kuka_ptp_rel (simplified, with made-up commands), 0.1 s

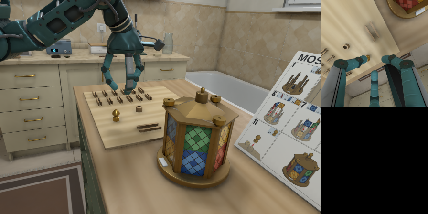R joints 42 -1 125 28 -94 142, 344 -171 137, 0 0 -100, -99 -10 0, 41, tips 0 -29 153, 25 14 152, -25 14 152. Torso joints 812. Base. Camera -6 -637 324, 68 63 -39, 70 -71 7

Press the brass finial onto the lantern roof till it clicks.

PTP_REL {A1 -2.12, A2 -1.90, A3 -1.34, A4 -0.61, A5 3.60, A6 -0.19}
GRIP(40.9)
